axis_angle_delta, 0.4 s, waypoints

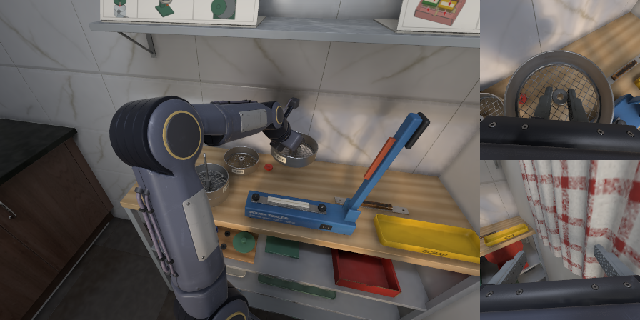R 234 -432 1105, 96 9 -28, 9 -100 -1, 110. L 519 407 1041, 67 1 -75, 2 -100 0, 23. Base. Head 52 40. Camera 24 67 1468, 47 60 -64, 79 -62 0

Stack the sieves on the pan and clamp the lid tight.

right position: 0.0 0.0 0.0
left position: -12.6 8.0 3.9; rotation: 0.02 0.01 1.00 10.7; gripper: 0.0
base: 0.0 0.0 0.0
head: -0.1 0.0
